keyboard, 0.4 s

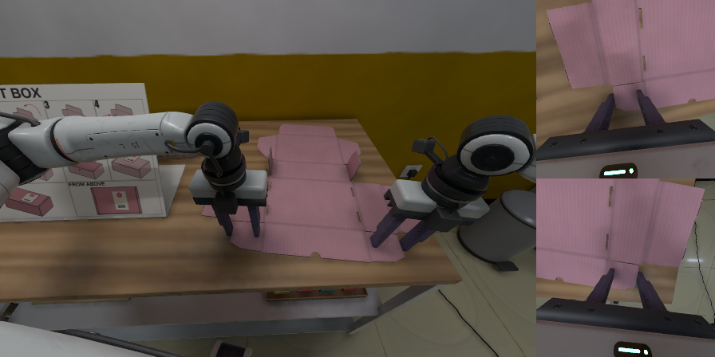R 265 414 210, -7 100 0, 99 7 -10, 52. L -57 414 241, 7 100 -1, 99 -7 -9, 52. Base. Head 12 46. Camera 1169, 0 72 70, 100 0 0

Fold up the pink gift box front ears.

R> a17 r35 w1 x2 L> d17 r35 s2 x2
